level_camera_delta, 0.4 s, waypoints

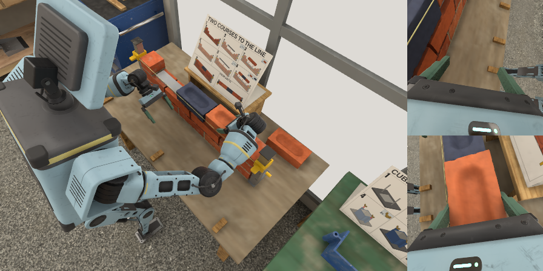R 111 972 658, -44 75 49, 74 0 67, 102. L -211 984 729, 51 71 -49, -70 0 -72, 110. Base. Camera 1191, 0 85 52, 100 0 0

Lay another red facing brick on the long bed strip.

R496512496500500500487 L499500499500500500500 B500500500
